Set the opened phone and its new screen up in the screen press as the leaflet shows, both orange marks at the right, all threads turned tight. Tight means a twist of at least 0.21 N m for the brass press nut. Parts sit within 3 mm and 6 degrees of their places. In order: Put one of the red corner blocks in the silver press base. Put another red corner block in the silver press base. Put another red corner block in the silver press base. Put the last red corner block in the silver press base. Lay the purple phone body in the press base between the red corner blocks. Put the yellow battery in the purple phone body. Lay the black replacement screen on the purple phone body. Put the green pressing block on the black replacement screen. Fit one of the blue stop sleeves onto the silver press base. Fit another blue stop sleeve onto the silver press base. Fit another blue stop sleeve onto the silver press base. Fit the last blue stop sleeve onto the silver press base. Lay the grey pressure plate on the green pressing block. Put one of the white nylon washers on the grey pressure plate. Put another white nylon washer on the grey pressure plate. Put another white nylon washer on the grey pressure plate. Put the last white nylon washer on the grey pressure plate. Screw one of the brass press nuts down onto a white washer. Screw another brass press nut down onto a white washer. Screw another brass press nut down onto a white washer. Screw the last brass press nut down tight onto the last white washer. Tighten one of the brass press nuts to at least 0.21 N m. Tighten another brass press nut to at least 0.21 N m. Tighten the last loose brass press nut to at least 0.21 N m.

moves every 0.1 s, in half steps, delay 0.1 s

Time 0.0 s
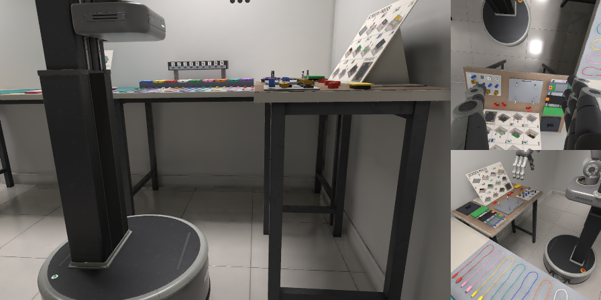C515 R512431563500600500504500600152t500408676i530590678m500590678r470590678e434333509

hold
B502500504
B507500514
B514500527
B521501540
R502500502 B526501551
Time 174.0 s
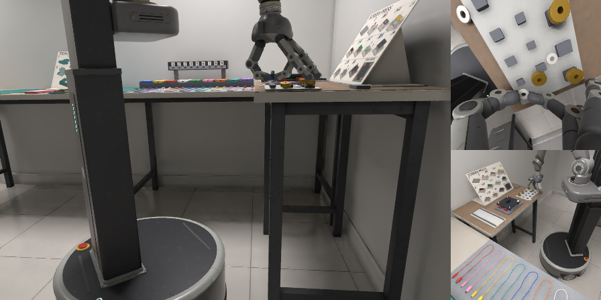C515 R533508478506600496584493446013t500477658i530615665m500513660r470612668e488351493

R564480604500490500500
R564482606500490500500i500496502
R566482608500490500500i500495503
R566484606500490500500i500494503e517516545
R564484606500490500500
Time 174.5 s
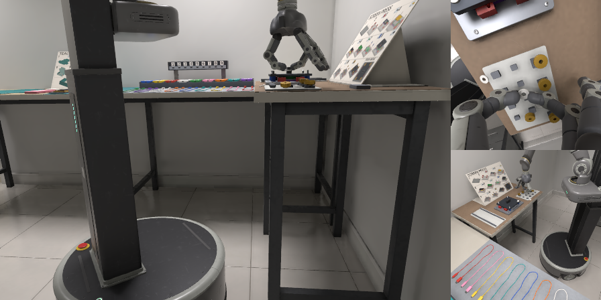C515 R551502506506600496589493455013t500477658i530606671m500513660r470605672e490352510

R564482606502490498500
R564484606502490498500
R562488602500490498500
R557494593500492500500
R538508566500494500500
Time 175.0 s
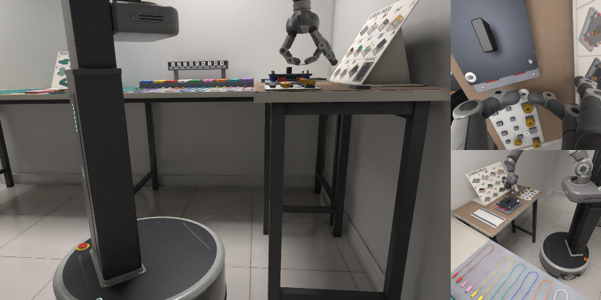C515 R569498536507600497593493463013t500477658i530600673m500513660r470605672e496359522

R522522535502496498500
R509520511
hold
R498500500
R498498500500500500500
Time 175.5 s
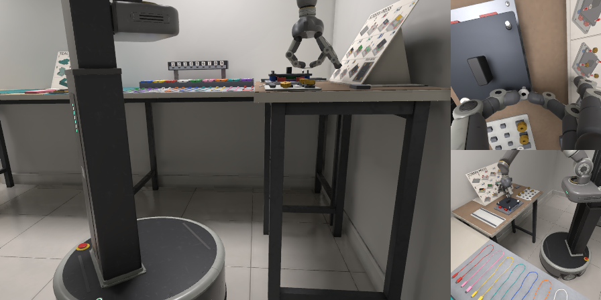C515 R575501546507600497594493466013t500477658i530600673m500513660r470605672e501364527

hold
hold
hold
R502502500
R504504500
R506504498
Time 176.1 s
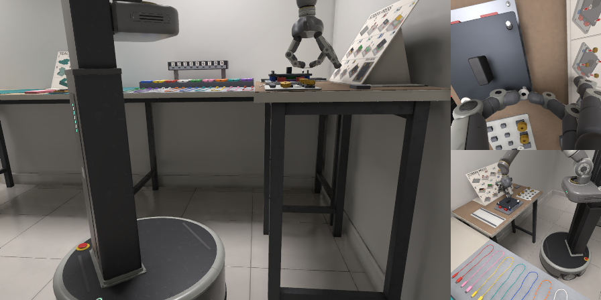C515 R575501546507600497594493466013t500477658i530600673m500513660r470605672e501365527

R504506498
R500508500
R500510500
R500510500
R500510500
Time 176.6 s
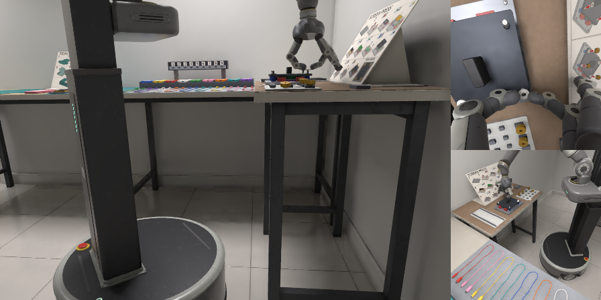C515 R575503546506600497594493466013t500477658i530600673m500513660r470605672e502366527

R500510500
R500510500
R500508500
hold
hold
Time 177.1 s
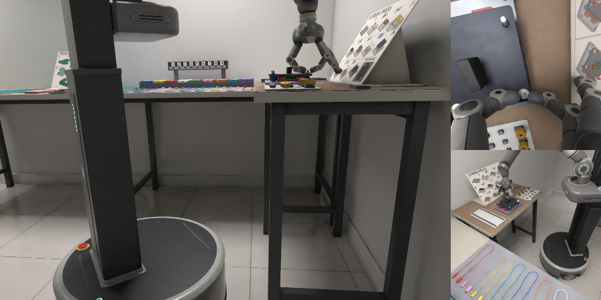C515 R575506546506600497594493466013t500477658i530600673m500513660r470605672e503367528

hold
Rt500502499m500497498r500503498
R500498500t500501500m500499500r500501500
R500496500t500499500m500501500
R498492498t500497500m500503500
R494480496502504500500t500495500m500505500r500499500
R485470489502514500500t500491500i500508496m500512500r500507496
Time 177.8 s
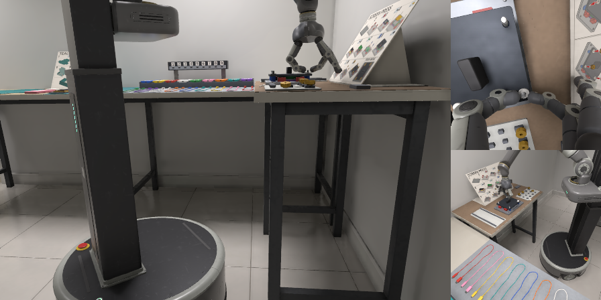C515 R575505545507600497594493466014t500476658i530600673m500514661r470605672e503367528

R454474471506538496500t500494500i500515491m500511500r500513491
R423484451510562493500t500498500i500518488r500515489
R403494438513578491500t500501500i500515489r500511491
R400502436511584491500i500510492r500508493
R398506436509584488500
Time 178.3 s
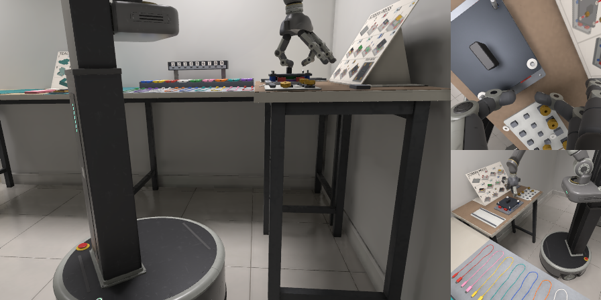C515 R560499536511599501570493429033t500470658i530618662m500526661r470619662e490354524

R397506438507584486500i500503497r500503497
R399508440503580486500
R411512447501572488500r500501499
R440520464498552492500
R467526478498528496500
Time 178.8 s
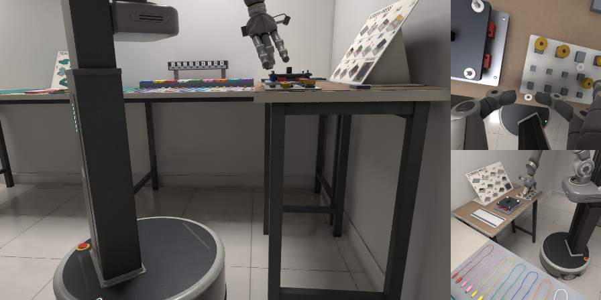C515 R533501519523597494498494400032t500471658i530624657m500527661r470624657e475345528

R488520491498510500500
R496506498
hold
hold
R502502500
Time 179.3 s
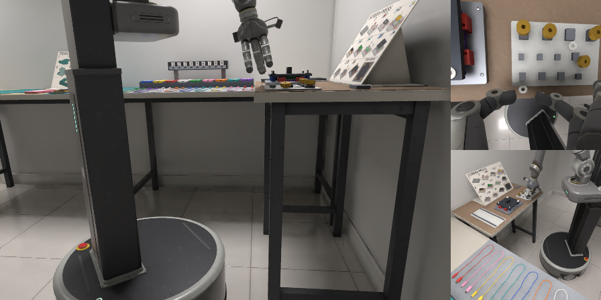C515 R528505516524597490485493401032t500471658i530624657m500527661r470624657e476346531

hold
hold
hold
R500510500502500508500
R500522500501500514500
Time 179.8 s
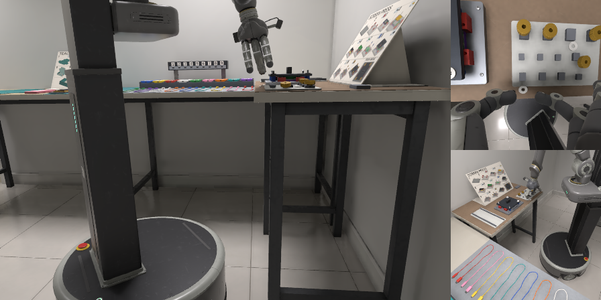C515 R528505516523597490485493401032t500471658i530624657m500527661r470624657e476347531

R500530500501500514500
R500534502503500512500
R500532500
R500528498500500502500
R500516500
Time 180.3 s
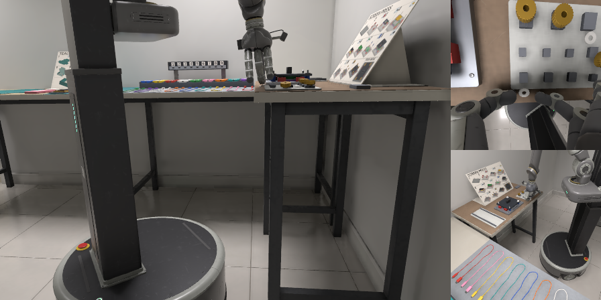C515 R528514516513599491486493401032t500471658i530624657m500527661r470624657e485352530

hold
hold
hold
R498502500
Rt500498502
hold
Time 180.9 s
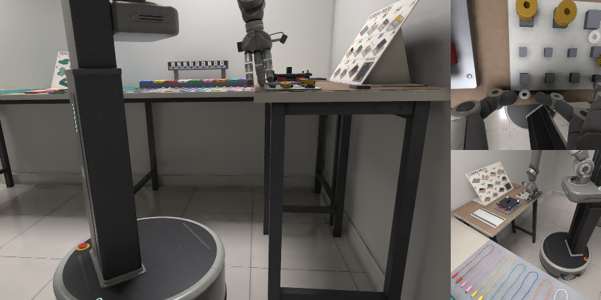C515 R528515516513599491486493401031t500472657i530624657m500527661r470624657e487353530

hold
hold
R496502500
hold
Rt500498502
hold
hold
R498504500t500497502
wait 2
Rt500504501m500494500
Rt500504500
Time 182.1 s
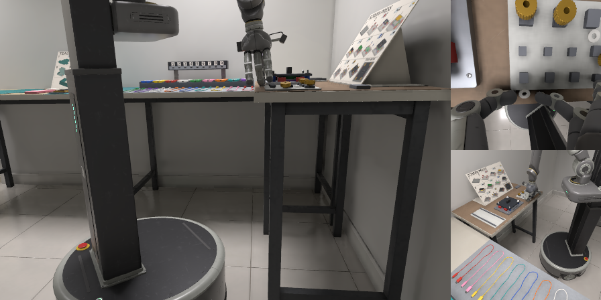C515 R528515516513599491486493401032t500472658i530624657m500527661r470624657e487353530

Rt500504500m500494499
Rt500503500m500494499
Rt500503500m500495500
Rt500503500m500495500
Rt500504500m500495500
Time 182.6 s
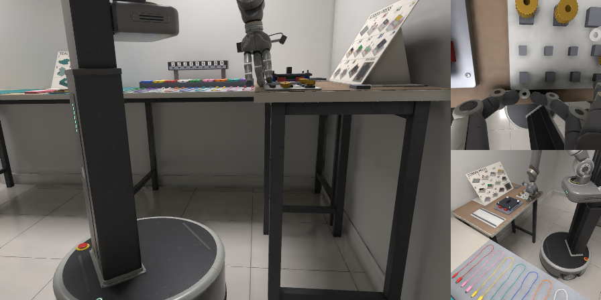C515 R528515516513599491486493401019t500476658i530624657m500518660r470624657e487354530

Rt500504500m500495500
Rt500504500m500495500
Rt500501499i500499501m500497498r500499501
Rt500502498i500495504m500495496r500494505
Ri500493506r500493506
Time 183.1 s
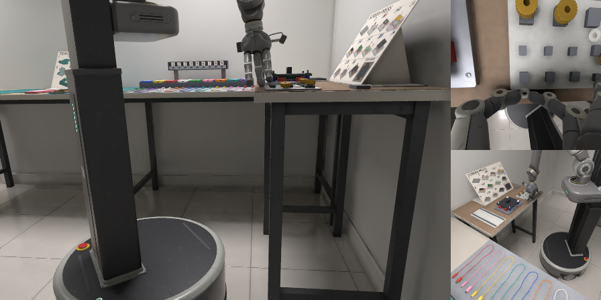C515 R528515516513599491486493401013t500479659i530624657m500515661r470624657e487353530

R500500500t500504498i500492506m500493497r500492506
Ri500492506r500492506
Ri500492506r500492506
Ri500492505r500492505
Ri500492505r500492505
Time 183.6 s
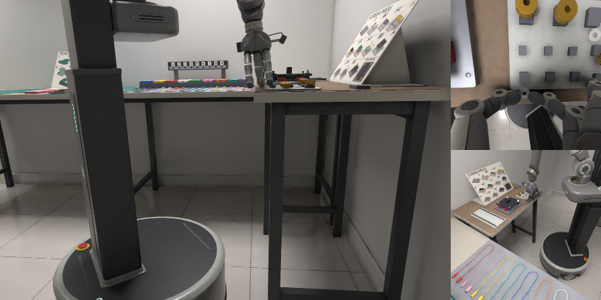C515 R528515516513599491486493401012t500479658i530613666m500514661r470613666e487353530

R500498500i500492505r500492505
R500492500r500493504
R500486500i500494504r500494503
R500484502
R500482500
